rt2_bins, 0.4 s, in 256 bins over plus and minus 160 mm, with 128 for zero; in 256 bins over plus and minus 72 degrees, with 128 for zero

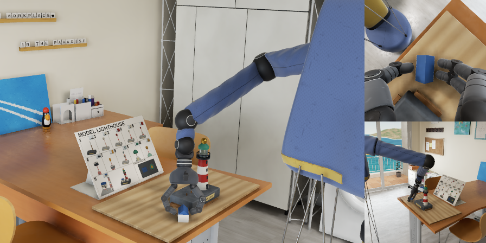R 616 48 39, -27 27 -93, 72 70 0, 49, tips 0 -37 160, 15 35 161, -15 35 161. Base. Camera -431 1226 834, 65 -71 -26, -73 -68 4

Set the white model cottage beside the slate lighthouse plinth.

0 128 128 124 128 128 128 175 128 129 128 128 126 128 128 126 128 128 128 128
